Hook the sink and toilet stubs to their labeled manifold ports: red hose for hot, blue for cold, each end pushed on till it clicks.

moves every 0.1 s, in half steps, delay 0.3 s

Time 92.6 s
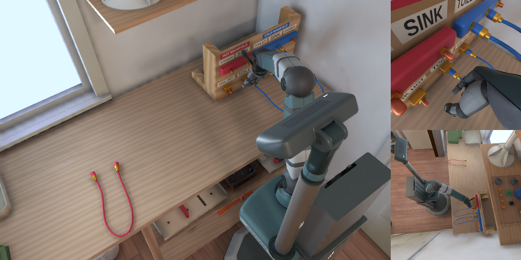C553 R542790532446584494563545563014t516527624i515567625m506544574e567694438

R405498448518448491500
R404500447518450491500
R405506445518450491500
R405508445520448492500
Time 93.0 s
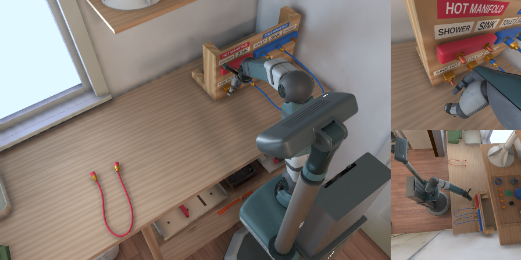C553 R523788520456589486535531588014t516527624i516567625m506544574e563689429

R405512445522448493500
R404518443522450493500
R404522443522450493500
R405524441522450493500
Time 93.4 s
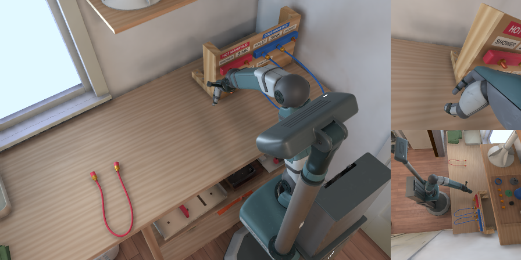C553 R504789509469594485500516599014t516527624i516567625m506544574e559688424

R405524441523452494500
R405524441525452495500
R403524440525452495500
R403522440525452495500
